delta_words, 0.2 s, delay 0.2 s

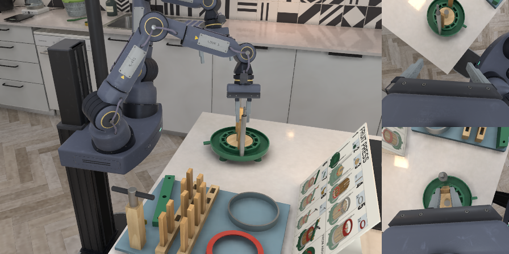R 172 623 1167, -1 94 -34, -100 0 4, 23. L 99 514 1475, 10 91 -39, -97 -1 -26, 110. Base. Camera 789, -1 49 87, 100 1 0

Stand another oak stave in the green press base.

R down 15 close 23 L right 0 tipaway 0 B500500500
